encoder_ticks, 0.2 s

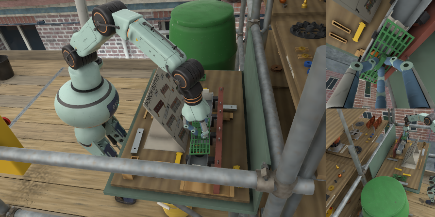R joints 31 44 66 8 59 -37, 571 -319 217, 13 1 -99, 99 5 13, 15, tips 0 -13 148, 14 10 147, -14 10 147. Torso joints 310. Base. Camera 622 -947 879, -21 73 -65, 98 18 -11
2400,2553,2800,2142,2720,1624,15,0,-13,148,14,10,147,-14,10,147,310,0,0,2048

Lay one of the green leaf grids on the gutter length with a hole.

2413,2578,2777,2146,2711,1643,0,0,2,141,10,0,144,-9,0,143,310,0,0,2048
